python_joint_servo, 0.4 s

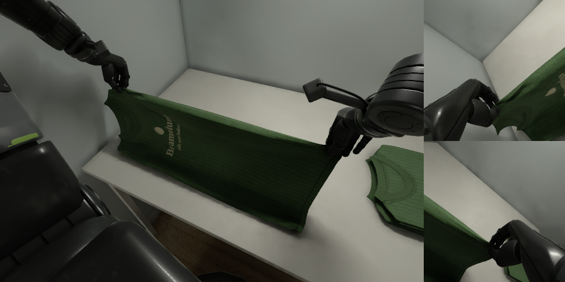R joints 100 20 -85 108 67 -87 76, 451 14 217, -9 -2 -100, 98 20 -9, 1, tips 16 42 123, 21 59 126, 4 57 125, -13 53 122, -27 55 109. L joints -7 147 -51 100 23 23 110, 330 616 217, -11 8 -99, -98 -20 9, 1, tips 16 -42 122, 21 -59 125, 4 -57 125, -13 -53 122, -28 -55 110. Torso joints 274. Base. Head 37 46. Camera 83 51 562, 52 42 -75, 60 -80 -3
right.servo_j([1.746, 0.357, -1.484, 1.880, 1.177, -1.526, 1.322])
right.gripper.move(0.001)
right.move_thumb(0.016, 0.042, 0.123)
right.move_index(0.021, 0.059, 0.126)
right.move_middle(0.004, 0.057, 0.125)
right.move_ring(-0.013, 0.053, 0.122)
right.move_little(-0.027, 0.055, 0.109)
left.servo_j([-0.129, 2.562, -0.889, 1.747, 0.394, 0.405, 1.924])
left.gripper.move(0.001)
left.move_thumb(0.016, -0.042, 0.122)
left.move_index(0.021, -0.059, 0.125)
left.move_middle(0.004, -0.057, 0.125)
left.move_ring(-0.013, -0.053, 0.122)
left.move_little(-0.028, -0.055, 0.110)
torso.move(0.274)
base.move(0.000, 0.000, 0.000)
head.move(0.648, 0.798)

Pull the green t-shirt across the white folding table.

right.servo_j([1.774, 0.376, -1.444, 1.950, 1.271, -1.589, 1.361])
right.gripper.move(0.000)
right.move_thumb(0.018, 0.062, 0.114)
right.move_index(0.020, 0.043, 0.120)
right.move_middle(0.005, 0.052, 0.122)
right.move_ring(-0.013, 0.052, 0.122)
left.servo_j([0.018, 2.569, -0.925, 1.802, 0.063, 0.440, 2.175])
left.gripper.move(0.000)
left.move_thumb(0.017, -0.060, 0.114)
left.move_index(0.020, -0.047, 0.120)
left.move_middle(0.004, -0.050, 0.122)
left.move_little(-0.027, -0.055, 0.110)
